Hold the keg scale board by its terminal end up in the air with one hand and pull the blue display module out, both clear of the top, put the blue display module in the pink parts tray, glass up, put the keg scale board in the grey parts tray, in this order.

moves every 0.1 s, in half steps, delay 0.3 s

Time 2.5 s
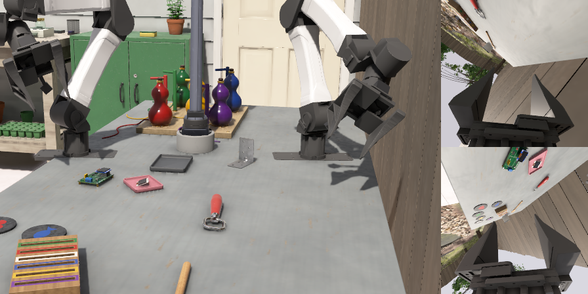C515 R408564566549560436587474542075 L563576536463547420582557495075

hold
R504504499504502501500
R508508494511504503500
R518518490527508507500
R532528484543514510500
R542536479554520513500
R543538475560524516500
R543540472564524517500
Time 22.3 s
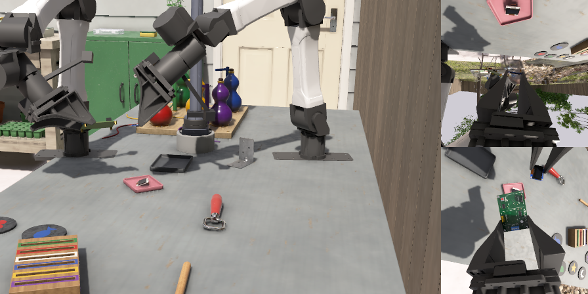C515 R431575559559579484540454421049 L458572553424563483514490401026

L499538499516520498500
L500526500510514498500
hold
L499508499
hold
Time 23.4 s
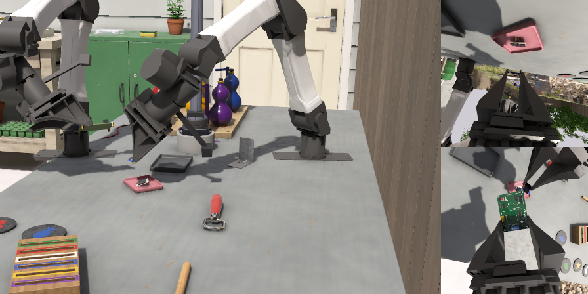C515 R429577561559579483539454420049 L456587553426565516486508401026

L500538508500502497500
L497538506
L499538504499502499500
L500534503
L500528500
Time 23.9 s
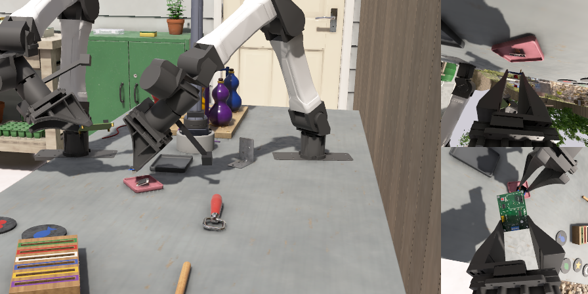C515 R429577561559579483539454420049 L456593554427566517485508402026

L500522500
L499518501
hold
hold
L503512503501500496500
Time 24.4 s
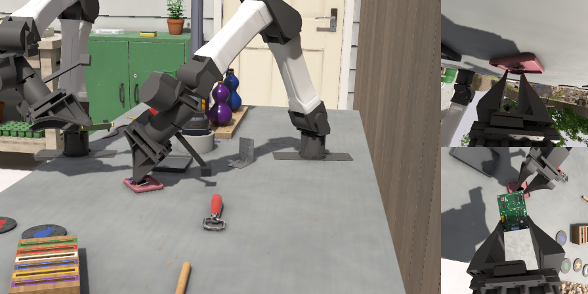C515 R429577561559579483539454420049 L456599554427566517484508402026

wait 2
L503512503501500496510
L503512503501500496506
hold
L501512504
hold
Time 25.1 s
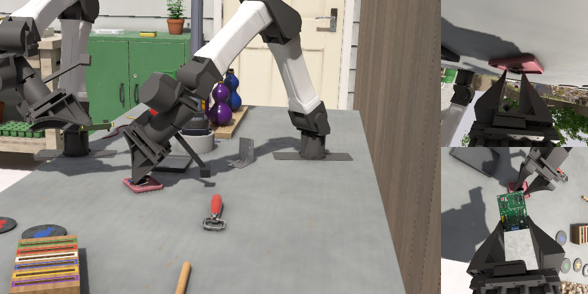C515 R429577561559579483539454420049 L456599554427566517484508402033

hold
R504496501499500499500 L504510501
R511494505501494501500 L504498501
R524492512503488506500 L507482507
R550494526507472513500 L520450514
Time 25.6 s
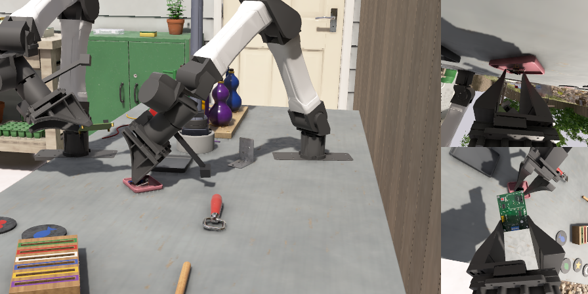C515 R429577562559579483539454420049 L456599554427566517484508402032

R573500540510458518500 L537420525499500501500
R590508553513446524500 L559406540
R596516559516442527500 L582414551
R597524563518438531500 L600436560499500501500
R596530562518438531500 L610454561
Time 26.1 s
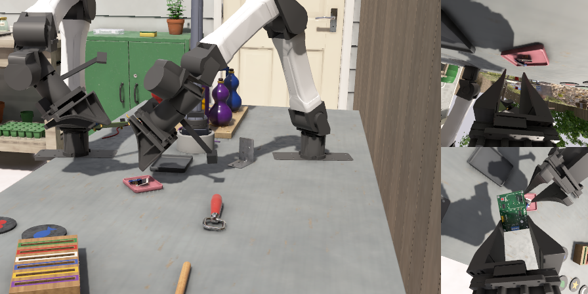C515 R440577567553585499558462428049 L461590558428567517485509402032

R593538562518438531500 L612466566
R587544559518442528500 L606470566500500500500
R570550551516448527500 L590476562
R550548537513458521500 L573484551
R530540523509468517500 L553492537501500501500
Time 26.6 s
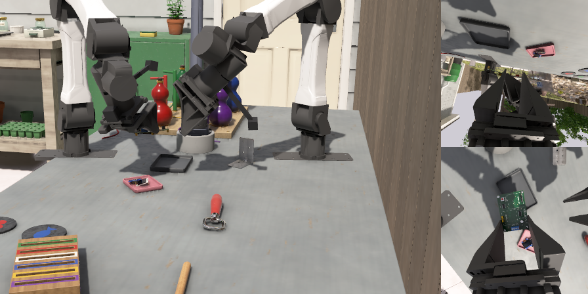C515 R463584580525592530592487462049 L484576571427566516485507401032

R513530512506480511500 L537498525
R503516506 L520500514
R500506503503496503500
hold
hold
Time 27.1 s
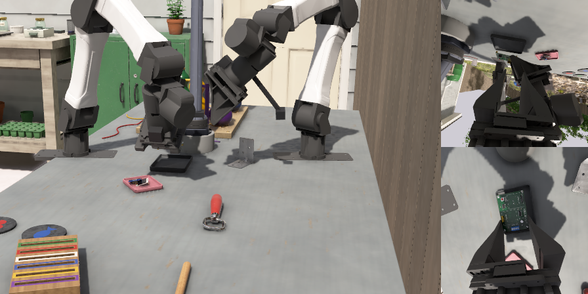C515 R472593586503591541599502488049 L498573580427566516485507401032

R503508506
R506516511501498499500
R506528511
R504538510501500499500
R503540508501500499500
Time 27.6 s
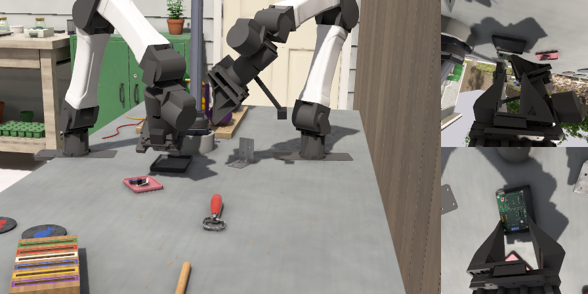C515 R472594587503591542599502489049 L498573580427566516485507401032

R502534507
R500524506
R501516504
hold
R501506504
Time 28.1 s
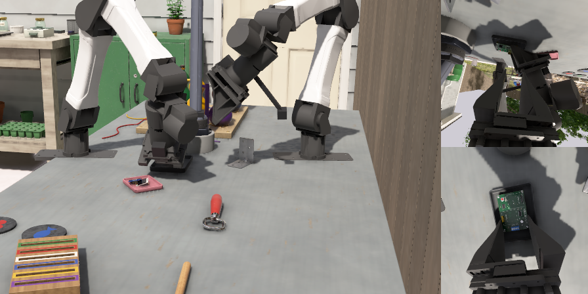C515 R473602588504591541599501489049 L498573580427566516485507401032

hold
hold
R500506503500500500510
R500506503500500500509
hold
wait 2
